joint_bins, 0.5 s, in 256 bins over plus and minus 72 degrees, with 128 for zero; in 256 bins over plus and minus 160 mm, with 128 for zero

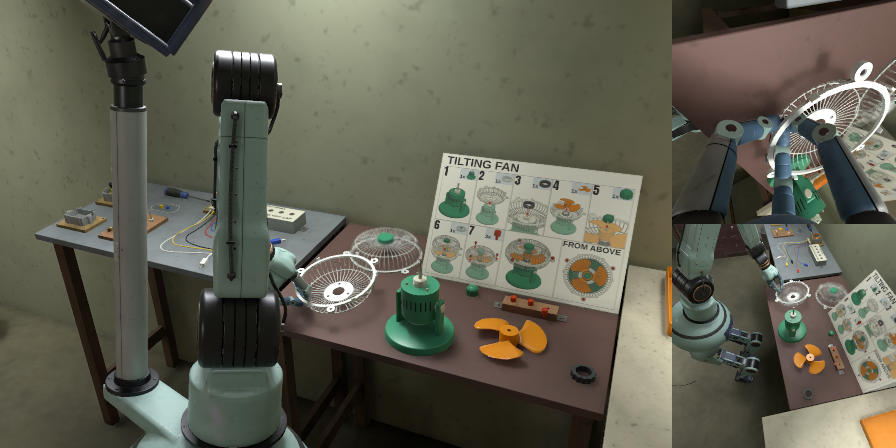R joints -51 18 136 -81 40 148, 305 207 34, 48 -21 -85, 77 -35 53, 0, tips 0 -13 145, 5 0 145, -5 1 145. Torso joints 130. Base. Camera -505 -633 797, 66 60 -45, 65 -76 -5

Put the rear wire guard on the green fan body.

129 108 126 154 135 99 72 128 129 127 127 128 127 129 128 127 128 128 128 128
